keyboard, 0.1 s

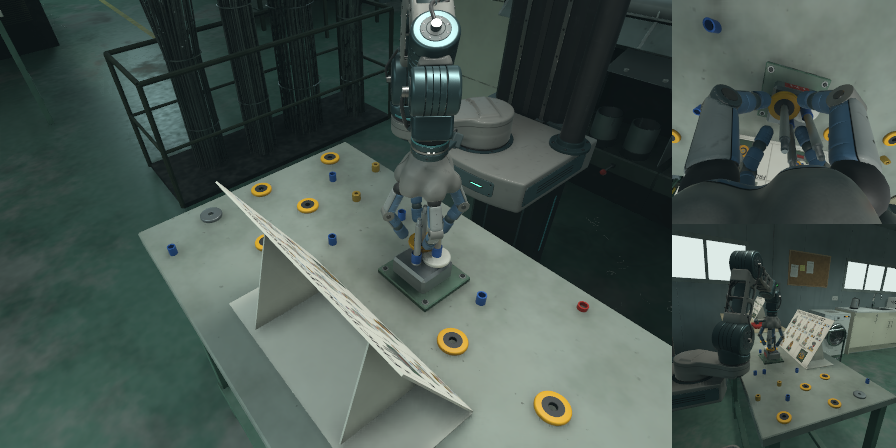R 123 545 611, 0 100 0, 12 0 -99, 53, tips 0 -36 157, 37 0 157, 0 36 157, -36 0 157. Base. Camera 1503, -4 65 76, 100 6 0

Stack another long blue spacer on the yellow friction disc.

> r22 w1 z2 thumb 0 -1 0
